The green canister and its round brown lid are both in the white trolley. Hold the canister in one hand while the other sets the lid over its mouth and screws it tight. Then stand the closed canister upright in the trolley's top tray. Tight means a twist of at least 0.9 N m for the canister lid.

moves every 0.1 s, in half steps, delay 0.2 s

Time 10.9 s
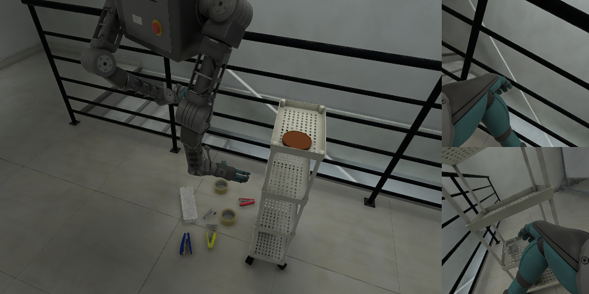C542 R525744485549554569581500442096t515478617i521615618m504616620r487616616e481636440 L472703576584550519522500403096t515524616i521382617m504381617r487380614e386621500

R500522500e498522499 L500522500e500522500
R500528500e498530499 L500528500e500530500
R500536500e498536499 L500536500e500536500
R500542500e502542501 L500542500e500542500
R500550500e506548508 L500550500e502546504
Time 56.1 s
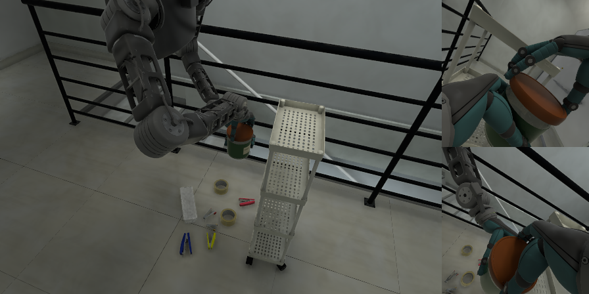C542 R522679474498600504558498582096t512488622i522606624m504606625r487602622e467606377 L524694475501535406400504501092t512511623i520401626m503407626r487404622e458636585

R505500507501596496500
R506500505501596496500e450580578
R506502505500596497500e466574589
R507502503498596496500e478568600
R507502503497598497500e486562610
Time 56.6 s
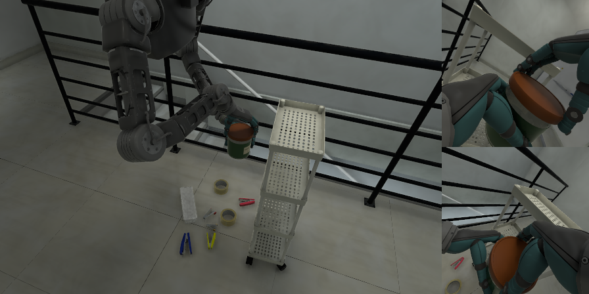C542 R523679474502600504599498515096t513488622i521607624m503606625r487602622e450626389 L524694475501534406400504501092t514511623i520400626m504407627r487404622e458636585

R506502502498598499500e493554616
R507502501498596499500t505548501r501494501
R506502499498596499500
R504502498497598500500t509547501i497471504r501492502e511526620
R505502497497600500500t521547503i495473504m499484501r499488502
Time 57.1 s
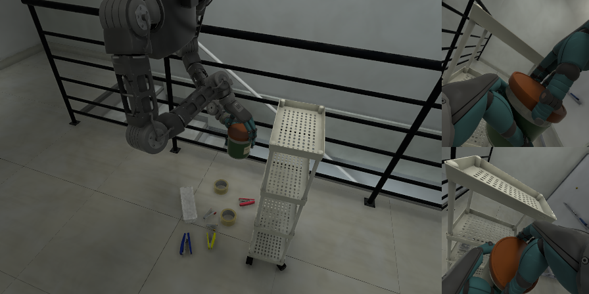C542 R524679475504600502578498438096t506489622i523606624m505606625r488603621e447640415 L524694475500534406400503501092t515511623i520401626m504408627r487404622e459636585

R500500503500482500500t526547503i494474504 L501498498500498500500
Rt527546502i494473504m498482501r498486503 L499498494498498499500t507455502i500518501m501506499
hold
Rt504546501i497471505m502484502r501495501
Rt502545501r502493501 Lt504457502
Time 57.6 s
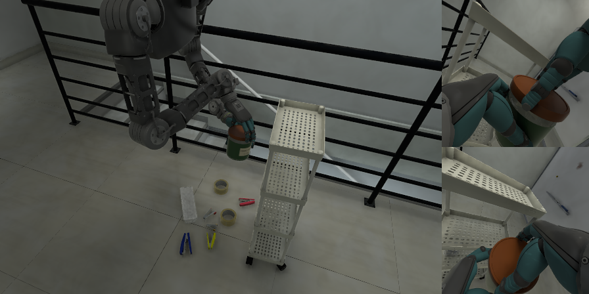C542 R525679473505600499568496427096t521489623i520606624m502606624r485602622e446642423 L524695475497535406400502504085t516509624i519406627m503412627r487404622e461636588

R500502513504502501500
R497502503503512503500t501544501i498470505m504483502r503493502
R496502505503522503500 Lt502457502
R498502512503528503500t502544501r503490502e505504535
R498502512504528501500e506504533
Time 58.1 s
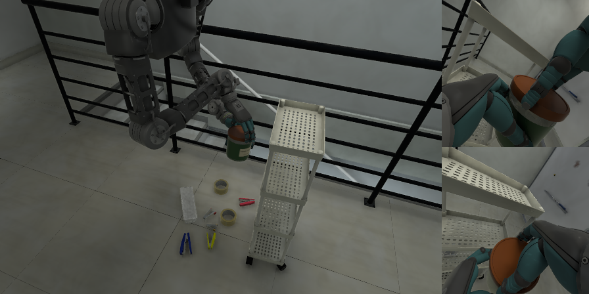C542 R525679473506600499564496423096t516490623i520607624m502607624r486603622e446642424 L524695475498535406400502503086t515509624i519406627m503411627r487404622e461636587

hold
R498502506505508504500
hold
hold
R499498507t510544501i497471504r501488502
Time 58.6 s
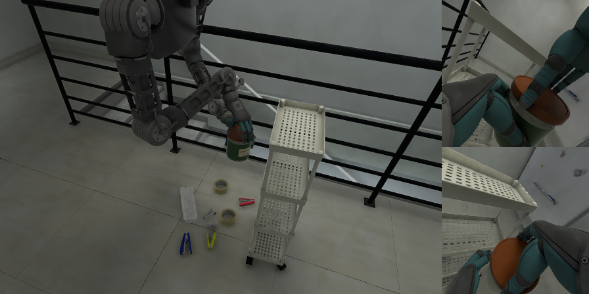C542 R525679473506600498553495415096t511490623i521607624m503608625r487604621e447643429 L524695476497535406400502504086t511509624i520406628m503411626r487404622e461636587

R499496507 Lt508456502m500506500
hold
R498498509t511543501i497472504
hold
hold
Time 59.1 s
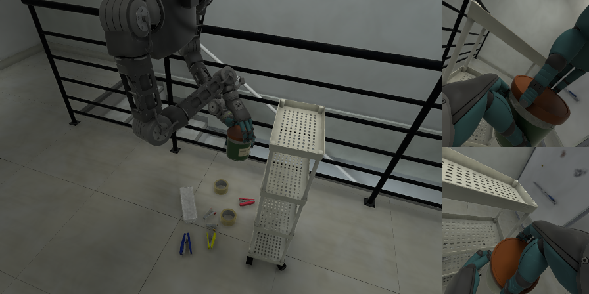C542 R525679473505600498553496415096t511490623i521606624m503608625r486604622e447643429 L524694476497535406400502504086t512509624i520406628m503411627r487404622e461636587

hold
Lt507465504i500513502m500503500
L499500492t507475504i500508501m499500500
Rt511543501i496472504m501482501r501487502 L499502492t506481504i500503501m500499500
L499504492t505485503i500501500m500498499
L501504493t504487503i500499500m500498499
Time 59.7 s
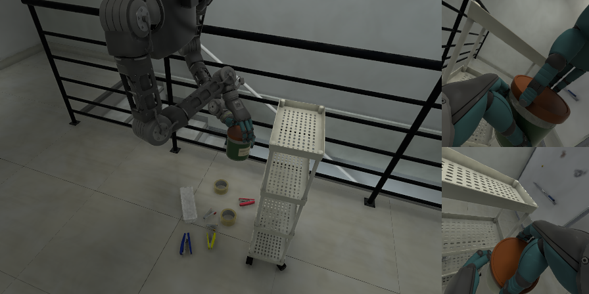C542 R524679473505600498553495415096t513490623i521606624m504608625r487604622e447643429 L524695476497535406400502505087t514510624i520406627m503410627r487404622e461636588

Lt504488503i500501500m501497499
Lt504489503i499500500
hold
Lt504491502
R499498507506496502500t504543501 Lt504492503i500502501m500499500
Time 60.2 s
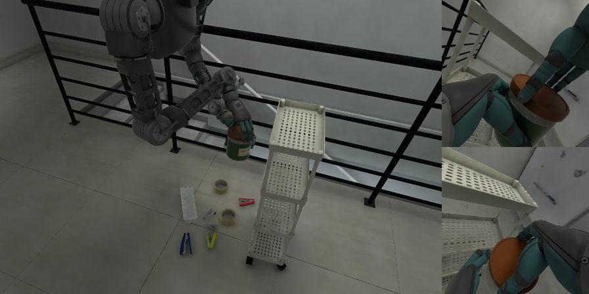C542 R525679473505600498553495415096t517490623i520606624m503607624r486602622e447643429 L524695476497535406400503504091t514510623i520402627m504407626r487404622e462636587

R499498507506482505500
R499498507506478505500t501543502m503483502r502490502 Lt503492503
hold
Rt497543502r502492501 Lt500491503i501501501
Rt496542501r503490501
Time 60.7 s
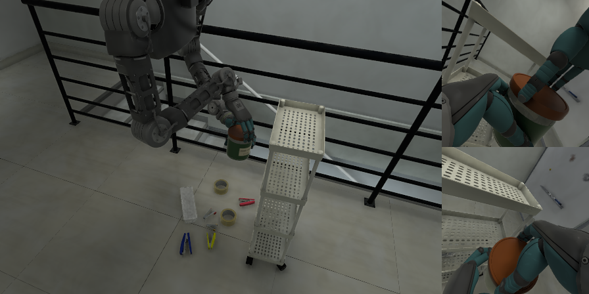C542 R525679473504600499561497421096t520489623i519606624m502606625r486601622e447642426 L524695476498535406400503503094t516512623i519402626m504406626r487404622e461636587

Lt501493502
Rt496542501i499473504m504483501r503491502 L500500500
hold
Rt496542501r502490502 Lt501492502i501502501m500502500r500501500
hold
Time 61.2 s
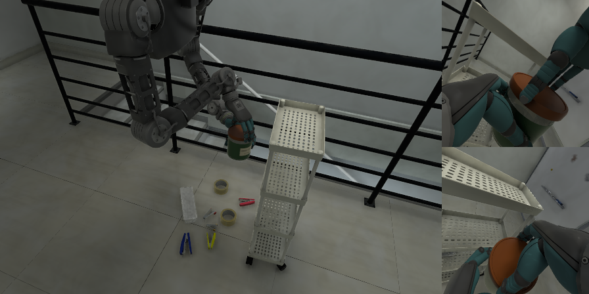C542 R525679474504600500561498421096t517489623i520605624m503606625r487601622e447642426 L524695476499535406400503503093t514511623i520401626m504404626r487404622e460636587

hold
Rt496543501i498474504 L500500500i500504501
hold
hold
hold
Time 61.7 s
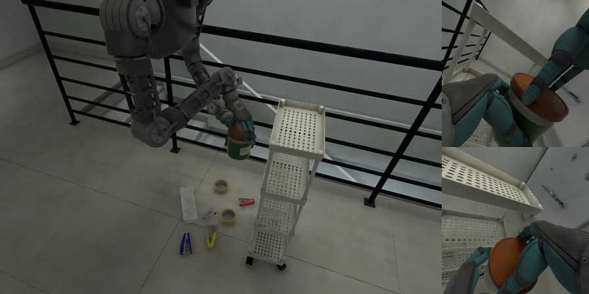C542 R525679474504600501561498421096t515488623i521605624m504606625r487601622e447642426 L524695476499535406400503502093t514511623i521401626m504405625r487405622e460636587

Rt496543501
Lt501496501i500501500m500501500
Lt500499500i500501500m500501500
Lt500502499i500498500m500498500r500498500
Lt500504498i500495499m500496500r500495500
Lt501507496i500493497m500489500r500489500
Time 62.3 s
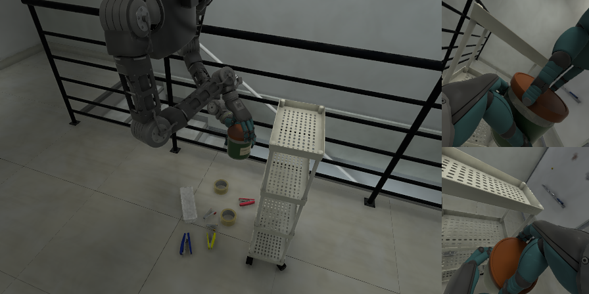C542 R525678474504600501561499421096t514488623i521605624m504606625r487602622e447643426 L524695476499535406400503502094t514512623i521401626m504405625r487405622e460636587

Lt501507496i500493497m500487498r500488498
Lt501503498r500490498
Lt501497502
Li500498499
Rt499542502i498475504 Lt500497502
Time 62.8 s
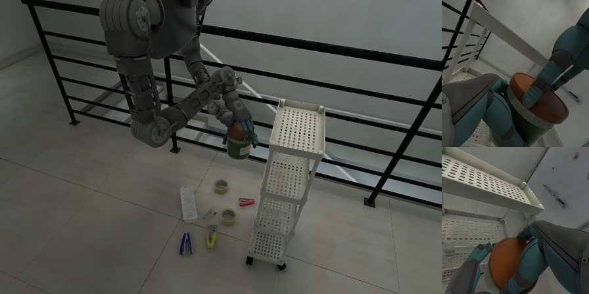C542 R524679475503600501561499421096t513488622i521604624m504606625r487602622e447643427 L524695476499535406400503503096t515519619i521392623m504391624r487390620e460636587

R500500500503494500500
R501500498510480498500
R500500497514470496500
R498500496517466495500
R498500499515472497500t500543503i497477504m502484502r501491501
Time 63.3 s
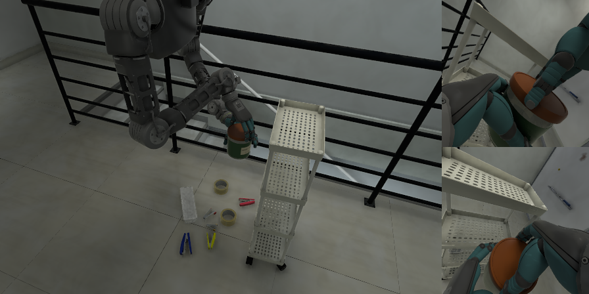C542 R525679475504600506568502427096t513488622i521604624m504605625r487601623e446642424 L525695476499535406400503503096t515516621i521391622m504390623r487389620e460636587

R500500500508484499500
hold
Rt501544503m501486501
hold
Lt500497502i500504502m500505502r500506502
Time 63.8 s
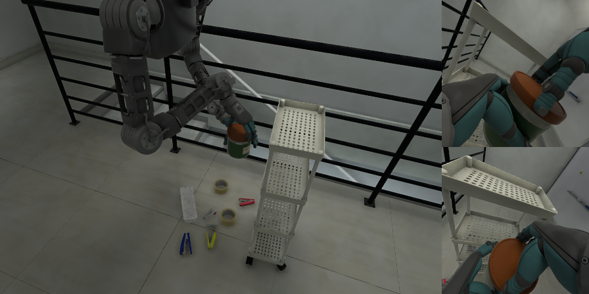C542 R525679475504599514579506439096t512486622i521603625m504604626r487601623e442640415 L524695476499535406400503503096t515516621i521391622m504390623r487389620e460636587

L498500496t500488503i500511503m500512502r500513502
R500500500t502544503 L498500493t500499500i500511503m500512501
Lm500513500r500512500
Lm500512500r500511500
Lt500486503i500509501m500502500r500504500
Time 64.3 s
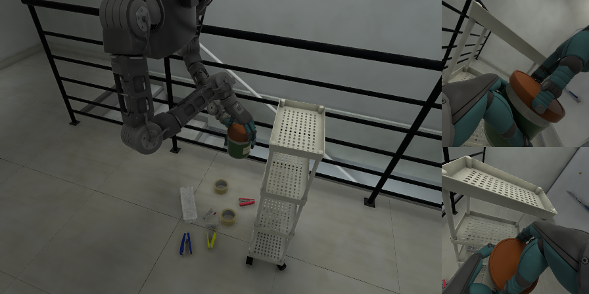C542 R525679475504599514579506439096t513487622i521603625m504604626r487601622e442640415 L524695476498535406400503503096t515513622i521401625m504402625r487402622e460636586

Lt501465504i500520501m500504500r500499500
Rt503544503 Lt501447500i500528500m501510500r500504500
Lt502452500m501513500r500509500
Lt502446500i499535497m500521498
R499500502500506500500 Lt502446499r500510500
R500500500500516500500
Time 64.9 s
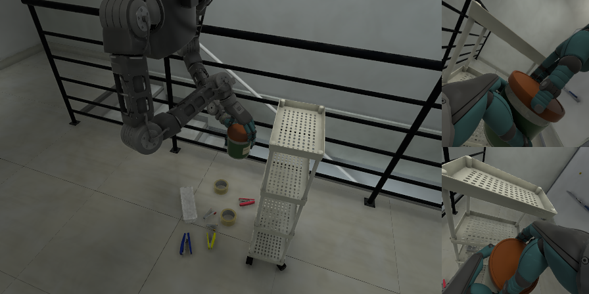C542 R525679474504599514579506439096t513487622i521603625m504604626r487601622e442640415 L524695475498535406400503503088t515508623i521405625m504405625r487406621e460636586

R499500502500526500500
R500500500502528501500t505544503i497479503r501491502e503508528
R498500499500526500500t509544503r500490502
R500498497500524500500t513544504
R498500499500520500500t516544504i495480503m499485501 Lt505445499i499532497
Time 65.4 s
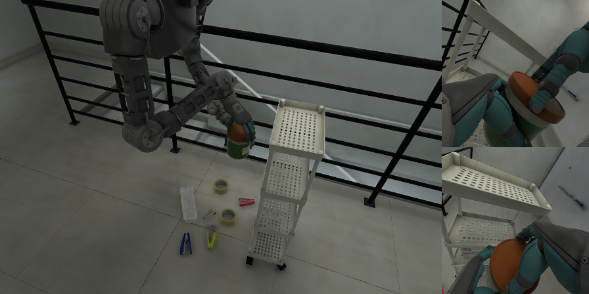C542 R525679475506599513571505429096t507487622i522603625m505605626r488602622e442641419 L524695475497535406400503504088t513510623i521407625m504407626r487408621e461636587

hold
Rt520545504m498485501r498489502 Lt508445500
R501500498500500500500 L501500498500500500500
Rt522546503i494481503m498485501
Lt508445499
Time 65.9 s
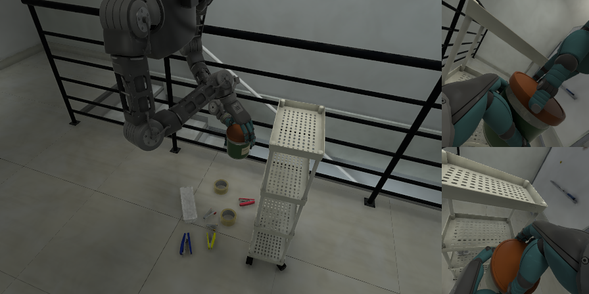C542 R525679475507599513565505424096t505487621i523602625m506605626r489603622e442642422 L524695475495535406400503507088t511510623i522407625m504407626r487407621e463636588

Rt518547503m499486501r499491502 L498498499
hold
Rt511525505i497489503m499492501r499495501
Rt501502501i500499500m500499500r500499500
R500500500t500498499i500501500m500502499r500502500
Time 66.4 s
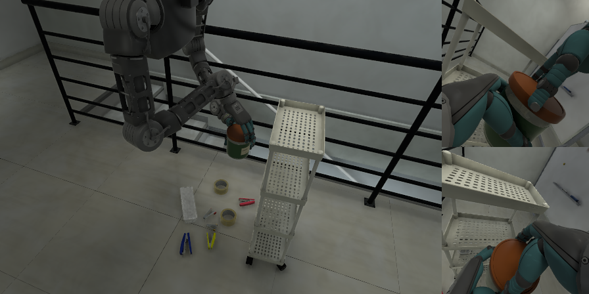C542 R524679475507599513567505426096t510487622i521603625m504605626r487602623e442642421 L524695475492535407401503510088t514510623i521407625m504407626r487408622e466636590

Rt501496498i499503499m500504498r500504499
Rt504494497i498510495m500510495r500510495
Rt505490495i498516490m500512493r500513492
Rt508494497i498514490m500508495r500510494
Rt504498499i499507494r500506497 Lt500446499r501508500
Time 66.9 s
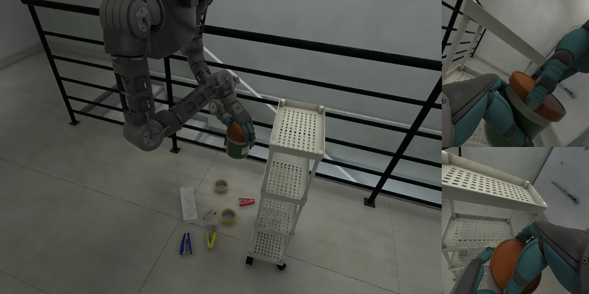C542 R525679474507599513565505424096t510481619i522608623m504610623r487607621e442642421 L524695475494535406400503508088t517510623i521407625m504408626r487409621e464636588

Ri500500499r500502499
Ri501497502r500501499 Lt498446499i500533497
Rt501500499
Rt497501499
R500496500t499500500 Lt498446499
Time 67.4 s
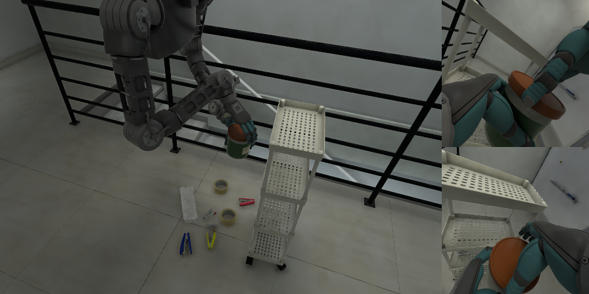C542 R525679475507599513565505424096t516476617i521619616m504618618r487618615e442642422 L524695475495535406400503506088t519510623i520407625m503407626r487409621e463636588

R500486500
R498474496500498500500t501500500 Lt497446499
R494464485500496500500
R485462465500490500500
R473466442500484500500 L500498500
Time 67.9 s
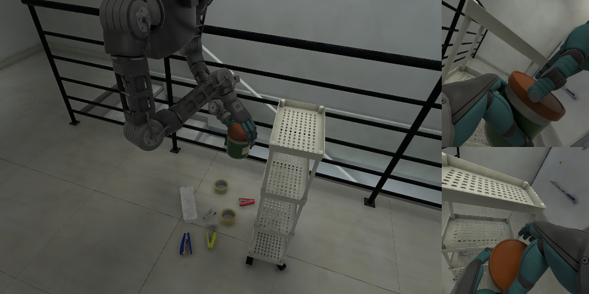C542 R524676474507599513565505424096t515476617i521617617m504618618r487618614e442642422 L524695475495535406400503506088t517510623i520407625m503407625r487409621e463636588

R462478420500478500500e454464401 L501488498
R451492401500472500500e436442376 L504470501
R446504389500468500500e425416361 L510448503t498447499
R444512385500466500500e420390360 L516422505
R446520389500466500500e428368369 L521400506
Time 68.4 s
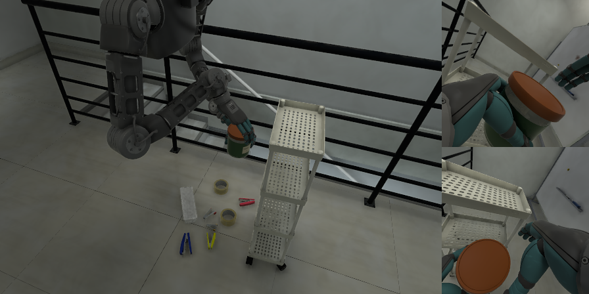C542 R517669459505599514576505435096t515476617i521617617m504618618r487618614e433635403 L524692475495535406400503506088t516510623i520407625m503407625r487408621e462635589

R447532390500462500500 L526384509500498500500
R448544396500460500500 L529378508
R450556403500456500500 L529376508
R457560413500458500500 L538384507
R464556430500464500500 L552402506498498499500
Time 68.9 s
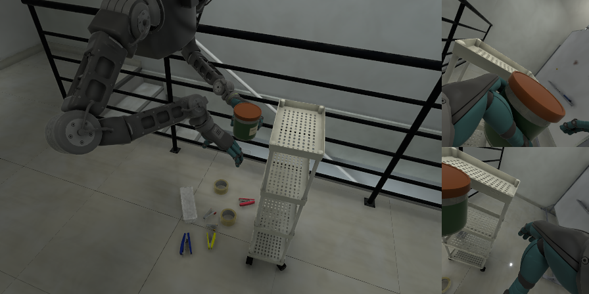C542 R503675431500599515592505462096t515476617i521617617m504618618r487618614e417602372 L529668477495535407400503506088t515510623i520407625m503407625r487408621e453631592

R473544447500472500500 L573426502
R484528466501482498500 L591452499498496499500
R492514481501490498500 L608474497500494500500t498448500m501518498
R498506493 L620490495500494500500
L622500493498494499500
